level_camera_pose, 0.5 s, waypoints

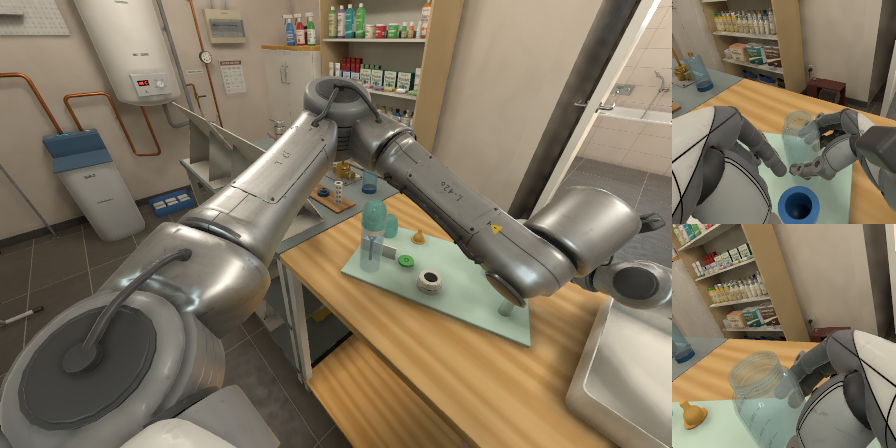R 390 420 457, -69 58 43, 52 -2 85, 49, tips 13 19 134, 25 83 135, 6 84 135, -11 81 131. L 353 353 350, 42 91 4, 11 -1 -99, 37, tips 13 -14 134, 16 -87 135, 7 -47 80, -11 -43 71. Base. Camera 500, 0 58 81, 100 0 0
R598605364431558543552498585049t500500500i500500500m500500500r500500500 L588588337542591504511499401037t500500500i500500500m500500500r500500500 B500500500

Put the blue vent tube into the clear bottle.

R598605364431558543552498585034t498518497i499489498m501493498r500498499 L590593337542591504511499401018t501489500i500514500
